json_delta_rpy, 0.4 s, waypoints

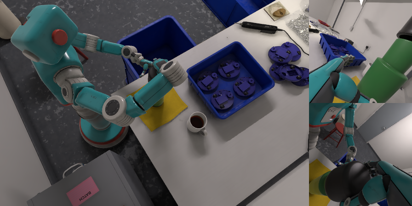R 330 -261 321, -1 0 -100, 13 99 0, 63, tips 10 -8 80, 14 72 81, 3 70 81, -8 67 80, -18 66 69. L 349 -192 157, -33 -94 -7, -94 34 0, 63, tips 10 24 70, 14 -87 70, 3 -87 71, -8 -88 68, -21 -83 55. Camera 133 -542 1021, 17 26 -95, 84 -54 0

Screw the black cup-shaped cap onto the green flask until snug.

{"right": {"position": {"x": 4.7, "y": 6.2, "z": -17.0}, "rotation": {"roll": 0.1, "pitch": 0.1, "yaw": 3.3}, "grip": 0.85, "thumb": {"thumb_x": 0.2, "thumb_y": 11.7, "thumb_z": 1.9}, "index": {"index_x": -1.0, "index_y": -9.0, "index_z": 3.0}, "middle": {"middle_x": 1.0, "middle_y": -3.0, "middle_z": 1.0}, "ring": {"ring_x": 0.0, "ring_y": -0.1, "ring_z": 0.0}}, "left": {"position": {"x": -15.5, "y": -46.4, "z": -5.8}, "thumb": {"thumb_x": 0.0, "thumb_y": 0.2, "thumb_z": -0.4}, "index": {"index_x": -0.1, "index_y": -0.2, "index_z": -0.5}, "middle": {"middle_x": 0.0, "middle_y": 0.3, "middle_z": 0.2}, "ring": {"ring_x": 0.0, "ring_y": 0.1, "ring_z": 0.5}, "little": {"little_x": 0.4, "little_y": -0.5, "little_z": -0.5}}}
